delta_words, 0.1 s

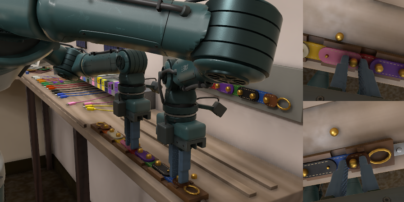R 56 336 690, 0 100 0, 50 0 -86, 21. L -50 338 877, -1 100 0, 50 1 -87, 18. Base. Camera 359, 0 25 97, 100 0 0

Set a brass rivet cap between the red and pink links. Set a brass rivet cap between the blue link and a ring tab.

R right 0 tipaway 0 open 6 L down 1 open 9 B500500500
